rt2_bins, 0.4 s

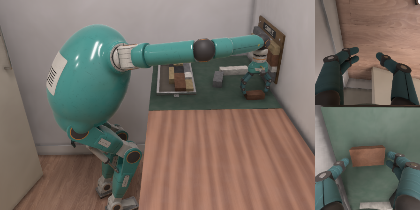R 611 -485 839, 0 0 -100, -90 44 0, 89, tips 0 -53 145, 12 53 146, -12 53 146. L -118 397 248, -3 7 -100, -48 -88 -5, 40, tips 0 29 146, 12 -28 147, -12 -28 147. Base. Camera -377 -1408 1484, 40 78 -49, 88 -47 -3

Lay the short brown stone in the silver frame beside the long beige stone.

0 128 128 120 128 128 128 98 128 130 128 128 125 128 128 125 128 128 128 128 128 128 128 174 128 128 128 128 128 128 128 128 128 128 128 128
